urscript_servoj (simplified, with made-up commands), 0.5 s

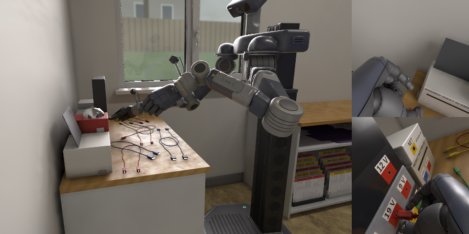R joints 26 45 -66 67 -25 -62 153, 721 -226 856, 88 18 -44, 19 -98 -2, 8, tips 15 30 125, 15 63 125, 6 43 74, -10 40 69, -21 39 60. L joints 75 65 -79 121 33 -70 105, 528 268 997, 56 -47 -69, -65 -76 -1, 18, tips 15 -24 124, 16 -70 125, 6 -43 75, -10 -40 66, -22 -39 60. Torso joints 520. Base. Camera 518 1121 1175, -11 -97 -23, -99 12 0
right: servoj([0.4546, 0.7908, -1.1437, 1.1693, -0.4428, -1.0813, 2.6650])
right: rq_move(233)
right: set_thumb([0.015, 0.030, 0.125])
right: set_index([0.015, 0.063, 0.125])
right: set_middle([0.006, 0.043, 0.074])
right: set_ring([-0.010, 0.040, 0.069])
right: set_little([-0.021, 0.039, 0.060])
left: servoj([1.3168, 1.1411, -1.3728, 2.1152, 0.5841, -1.2188, 1.8390])
left: rq_move(207)
left: set_thumb([0.015, -0.024, 0.124])
left: set_index([0.016, -0.070, 0.125])
left: set_middle([0.006, -0.043, 0.075])
left: set_ring([-0.010, -0.040, 0.066])
left: set_little([-0.022, -0.039, 0.060])
set_torso([0.520])
set_base([0.000, 0.000, 0.0000])

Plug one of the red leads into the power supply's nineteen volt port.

right: servoj([0.4985, 0.7716, -1.1855, 1.1868, -0.5006, -1.0301, 2.6412])
right: rq_move(234)
right: set_thumb([0.016, 0.030, 0.125])
right: set_index([0.015, 0.064, 0.126])
right: set_ring([-0.010, 0.040, 0.067])
right: set_little([-0.021, 0.039, 0.059])
left: servoj([1.3158, 1.1414, -1.3729, 2.1146, 0.5834, -1.2189, 1.8394])
left: rq_move(206)
left: set_thumb([0.015, -0.023, 0.124])
left: set_index([0.015, -0.070, 0.125])
left: set_little([-0.021, -0.039, 0.060])
set_base([0.000, 0.000, 0.0001])
